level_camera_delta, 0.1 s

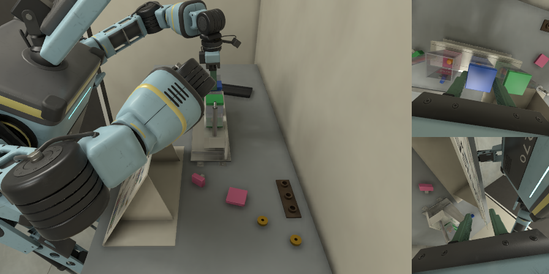R -112 401 632, -41 71 57, -87 -50 0, 40. L 26 461 929, 6 100 -6, 0 -6 -100, 57. Base. Camera 690, 0 60 80, 100 0 0

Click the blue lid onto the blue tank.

R500500499 L499502502500500500491
